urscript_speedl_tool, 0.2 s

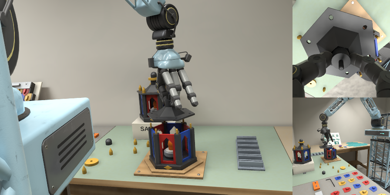R 64 209 952, 1 100 -4, 42 -4 -91, 25, tips 0 -26 175, 30 108 171, 0 22 177, -30 108 170. Camera 423, -2 20 98, 100 8 0

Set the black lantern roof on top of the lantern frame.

speedl(in_tool([-0.064, 0.101, 0.004, -0.01, 0.04, -0.04]), a=5)
rq_move(238)
set_thumb([0.000, 0.000, 0.000])
set_index([0.000, 0.000, 0.000])
set_middle([0.000, 0.000, 0.000])
set_ring([0.000, 0.000, 0.000])
